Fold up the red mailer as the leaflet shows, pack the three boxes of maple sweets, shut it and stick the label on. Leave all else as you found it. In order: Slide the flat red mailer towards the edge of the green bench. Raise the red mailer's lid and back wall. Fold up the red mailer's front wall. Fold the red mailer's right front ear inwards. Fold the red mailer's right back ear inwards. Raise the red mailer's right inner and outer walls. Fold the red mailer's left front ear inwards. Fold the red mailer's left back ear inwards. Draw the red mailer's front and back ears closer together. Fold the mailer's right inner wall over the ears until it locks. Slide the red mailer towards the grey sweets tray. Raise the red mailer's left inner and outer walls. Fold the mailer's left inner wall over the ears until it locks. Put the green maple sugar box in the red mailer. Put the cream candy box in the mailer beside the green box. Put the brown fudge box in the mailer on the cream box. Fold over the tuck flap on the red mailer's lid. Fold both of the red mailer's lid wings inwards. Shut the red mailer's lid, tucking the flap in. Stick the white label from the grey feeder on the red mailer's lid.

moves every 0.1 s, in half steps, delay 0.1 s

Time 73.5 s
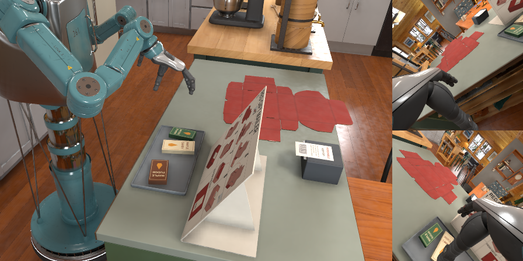C533 R487631520500600500600500498096t515488623i521606624m504606625e435605455 L460649609500600500400500502096t515512623i521394624m504394625e379634642

hold
B501503499
B504510498
B509519495
B513528493
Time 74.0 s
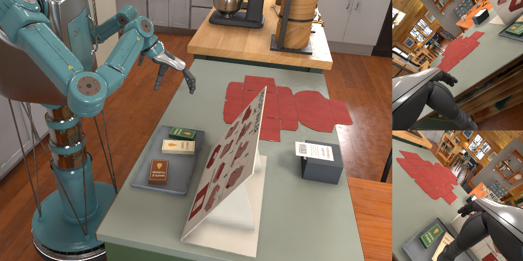C533 R488630521500600500600500497096t515488623i521606624m504606625e436605457 L461648611500600500400500502096t515512623i521394624m504394625e380634644

B517537490
B520544488
B523550487
B525554486
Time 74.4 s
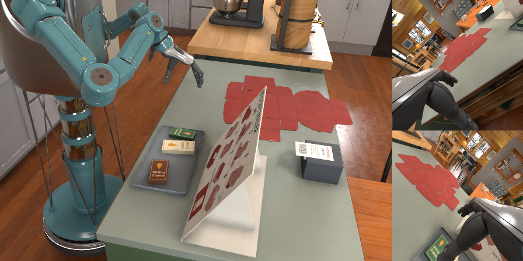C533 R495630535500600500600500494096t515488623i521606624m504606625e440605471 L471649626500600500400500506096t515512623i521394624m504394625e391634659

B527558485
B528559485
B528559485
B527558485
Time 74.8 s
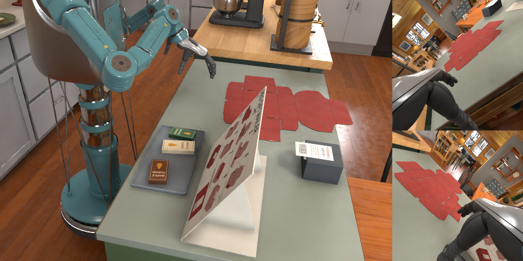C533 R507630555500600500599500490096t515488623i521606624m504606625e449605493 L488649647500600500401500510096t515512623i521394624m504394625e408634683

B525556485
B523551486
B521545488
B518538490
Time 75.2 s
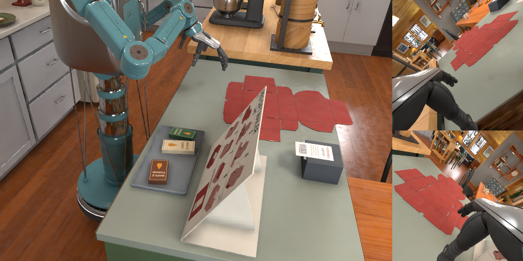C533 R519630573500600500599500485096t515488623i521606624m504606625e458605514 L504649666500600500401500515096t515512623i521394624m504394625e426634706

B514531492
B510522494
B506513497
hold
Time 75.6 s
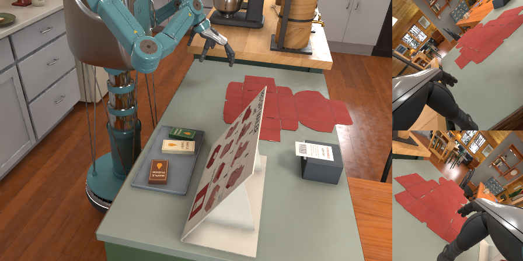C533 R526630582500600500599500483096t515488623i521606624m504606625e464605526 L512649675500600500401500517096t515512623i521394624m504394625e437634719

hold
hold
hold
hold
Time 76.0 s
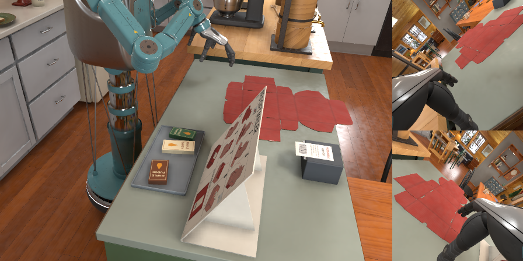C533 R525630582500600500599500483096t515488623i521606624m504606625e465605527 L512649675500600500401500517096t515512623i521394624m504394625e438634720

hold
hold
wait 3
R518498484 L530492487
R536496466501500503500 L561482474501500503500
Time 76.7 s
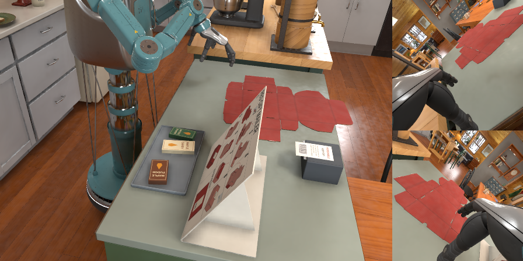C533 R526631582500600500599500483096t515488623i521606624m504606625e465605527 L512649675500600500401500517096t515512623i521394624m504394625e438634720

R556496450500498504500 L586476463500498504500
R564496442500498504500 L596474458500498504500
R565494439 L600472458500500504500
R565494439501500503500 L601470456500500504500
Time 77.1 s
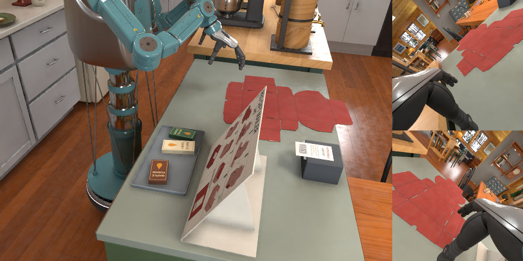C533 R536630573497600500599503484096t515488623i521606624m504606625e466601524 L528644668497600500401497516096t515512623i521394624m504394625e458635710

R567494439500498504500 L601470456500498504500
R567494439500498504500 L601472456
R567496439501500503500 L601472456499500502500e597450467
R566494437501500503500 L601472456501500503500e597434482
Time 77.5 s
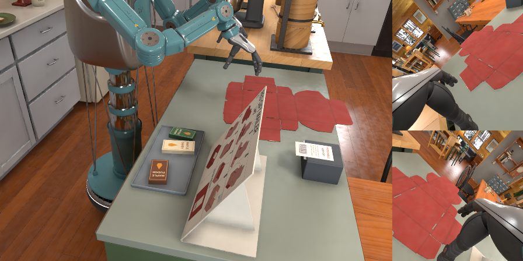C533 R550629560494600501599506485096t515488623i521606624m504606625e469597524 L549638659494600501401493515096t515512623i521394624m504394625e480628698

R568494438501498503500 L602472459501498503500e591424480
R567492439501498503500 L601470456499498502500e582412476
R565496439500500504500 L601472456498498504500e575404471
R565496439 L602472461e566400452
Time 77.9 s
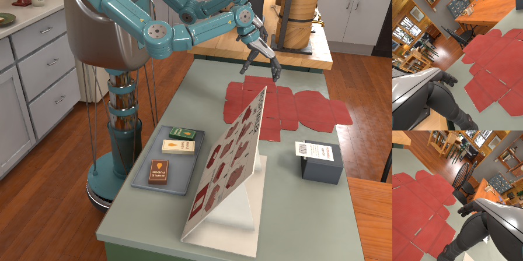C533 R563627547491600502599510486096t515488623i521606624m504606625e476591528 L571632649490599502402490515096t515512623i521394624m504394625e499612693

R559498447499500502500 L591478465499498502500e548406438
R546496459499498502500 L574482469e534414436
R523498477 L543490481498500499500e517446460
R508500492 Le505484487
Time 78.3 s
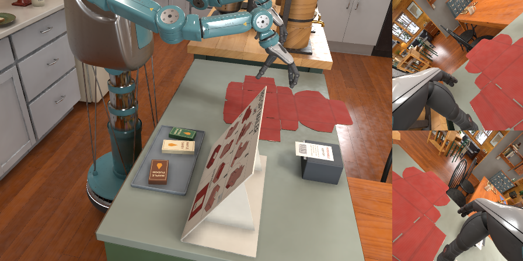C533 R575627535488599502598512486096t515488623i521606624m504606625e485581538 L589627641487599502402487514096t515512623i521394624m504394625e511591680

hold
L500502500
hold
hold
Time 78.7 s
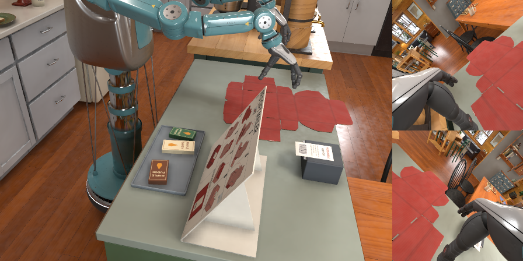C533 R576626534488599502598512487096t515488623i521606624m504606625e486580539 L591627640488599501402488514096t515512623i521394624m504394625e511589679

hold
R498500499
hold
hold
hold
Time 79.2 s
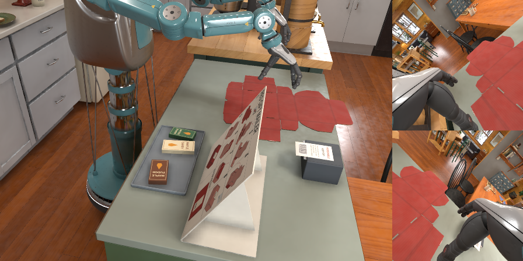C533 R576626534488599502598512486096t515488623i521606624m504606625e486580539 L591627640488599501402488514096t515512623i521394624m504394625e511589679

R500506500 L500504500
R500516500e502522501 L500516500e500520496
R500532500e504546500 L501532498e502540494
R502546501e504560500 L501548498e502556494
R503552499e504560500 L503550499e502558496
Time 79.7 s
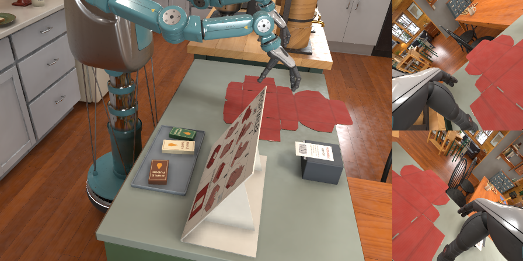C533 R576630534488599502598512486096t515488623i521606624m504606625e486585539 L591631640488599501402488514096t515512623i521394624m504394625e511593678

R500544500e503556497 L500544500502500501500e503552497
R500538500500500500500e504552495 L498538499e504550500
R500540500e503552493 L500538500e506552501
R500542500e503556493 L502542501e506556501
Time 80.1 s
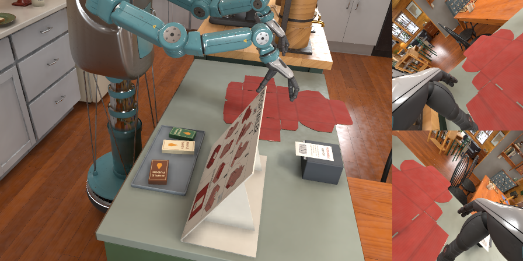C533 R576640534488599502598512487096t515488623i521606624m504606625e487597538 L591640640487599502402487514096t515512623i521394624m504394625e512605678

R500540500e503558493 L500540500e506556501
R500540500e504558495 L500540500e504556500
R500540500e504556495 L500542500e504556500
R500538500e504556495 L500540500e504556500
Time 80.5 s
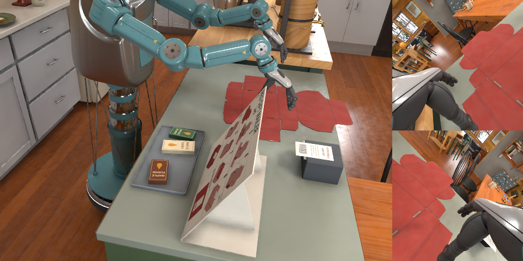C533 R576649534488599502598512486096t515488623i521606624m504606625e487610537 L591649640488599502402487514096t515512623i521394624m504394625e513617678

R500538500e504558495 L500538500e505556498
R500532500e504556495 L500530500e506556496
R500518500e506548496 L498518499e508546497
Re504526500 Le503524497
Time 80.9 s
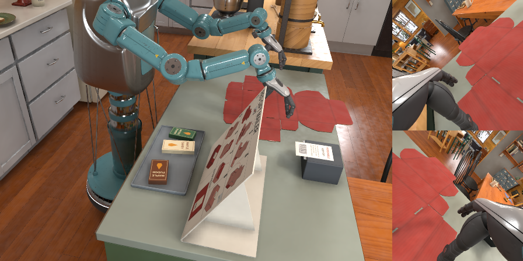C533 R576657534488599502598512486096t515488623i521606624m504606625e488622535 L591657640487599502402487514096t515512623i521394624m504394625e514629677

R497498501
L500498500498500499500
hold
hold
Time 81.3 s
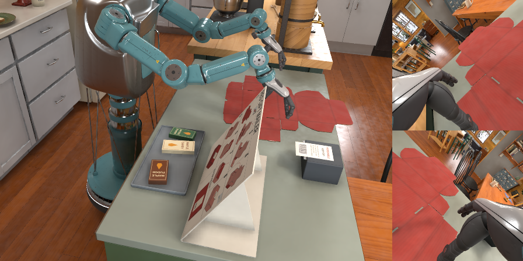C533 R576657534488599502598512486096t515488623i521606624m504606625e489625535 L591657640488599502402488514096t515512623i521394624m504394625e515632677

R513522501 L511520500502500501500
R523542501 L520540498
R526560500 L524556495
R522560500 L519560495
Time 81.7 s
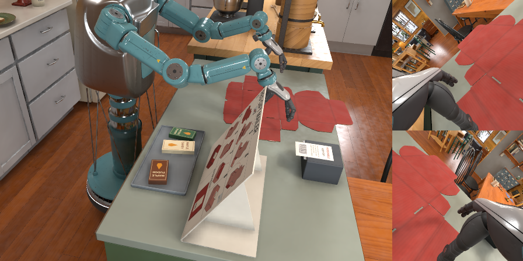C533 R578661534488599502598512486096t515488623i521606624m504606625e490625537 L593661640487599502402487514096t515512623i521394624m504394625e515631676

R511540500 L510540498
R504514500
L498502499
hold
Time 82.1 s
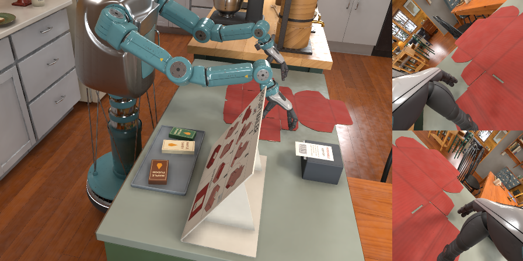C533 R581670534488599502598512486096t515488623i521606624m504606625e492625541 L596669639487599502402487514096t515512623i521394624m504394625e515631675

hold
R497520503 L495520502500498500500
R492536508 L490536504
R495536507 L492536503
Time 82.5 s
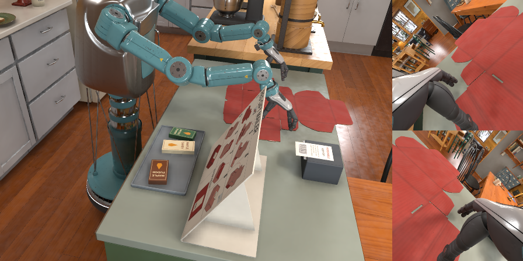C533 R581671534488599502598512486096t515488623i521606624m504606625e491625541 L595671639488599502402487514096t515512623i521394624m504394625e514632675

R498526504 L497524501
L499514502
R497512501
hold
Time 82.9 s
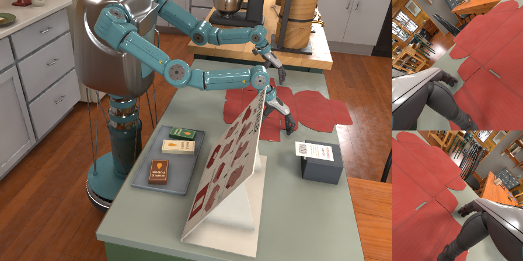C533 R580675535489599502598511486096t515488623i521606624m504606625e490628541 L594675640489599502402489513096t515512623i521394624m504394625e512635676

L500510500501500503500
hold
R493508506m501501501 L493508497m500499501
R480504516 L480504491m500498501
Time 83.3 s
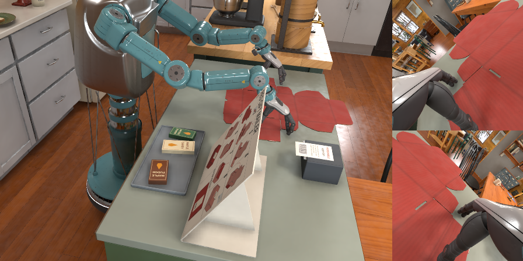C533 R581676535490599501598510486096t515488623i521606624m504606625e490628541 L594675640490599502401490513096t515512623i521394624m504395625e512635676

R463502526 L465502496
R447502532 L451502512e479536534
R437502536501502503500 L443500528m501503501e479536560
R433502539m500497500 L439502535501502503500m500504500e479530574
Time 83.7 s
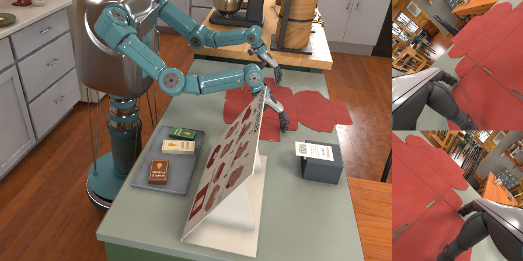C533 R574675540489599501598511486096t515488623i521606624m504609625e484635538 L588675640489599502401489513096t515512623i521394624m504391625e509641679

R432502538 L439502537501504503500e476528572
R432502538501502503500m500497500 L439502537m500503500e473526564
R432502538 L440502538498502504500e472524560
R433502539501502503500 L441502536e468522554
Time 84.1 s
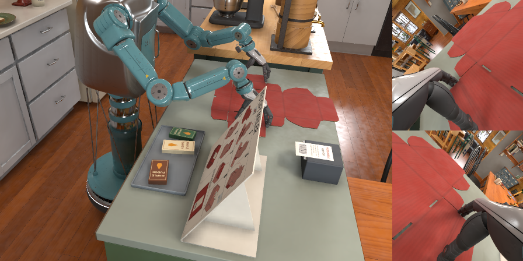C533 R560675548489599502598511485096t515488623i521606624m504607625e474644534 L575675647489599503402489515096t515512623i521394624m504394625e504648694

R434502537 L440502538499502502500
R434502537501502503500 L440502538
R433502539m500498501 L440502538501502503500
R433502539499502502500 L440500538501502503500
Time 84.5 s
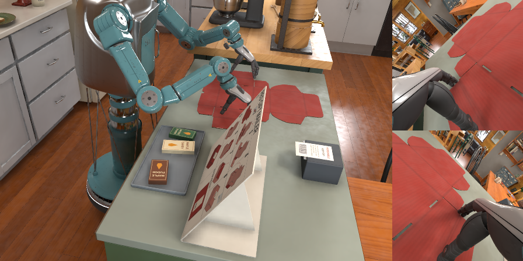C533 R546675556489599502598511483096t515488623i521606624m504606625e465650533 L563675655489599502402489516096t515512623i521394624m504394625e496652705

R433502539499502502500 L440502538501502503500
R433504539501502503500 L442502538501502503500m499501500
R436504538501502503500 L443502537501502503500
R434504537 L441502536499502502500
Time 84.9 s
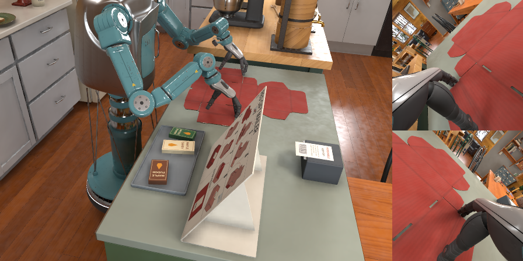C533 R532675565489599502598511482096t515488623i521606624m504606626e457655533 L550675663489599503402488518096t515512623i521394624m504394625e487655715

R433504539501502503500 L440502538499502502500
R433504539 L440500538
R436504538500502504500m501498500 L443500537501502503500
R439504535e482512507 L447502534502502501500
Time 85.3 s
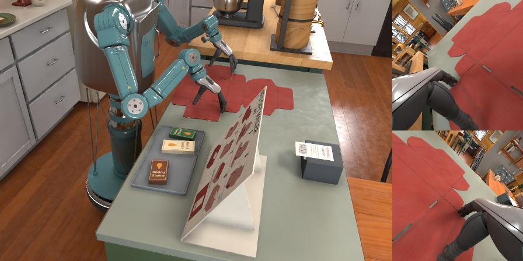C533 R518675573490599502597511480096t515488623i521606624m504606626e450659535 L538675671489599502403488519096t515512623i521394624m504394625e477656725

R454504526 L461502525
R479504513499500502500m500498500 L482500512
R496504505 Lm501501500
R502502501501500503500
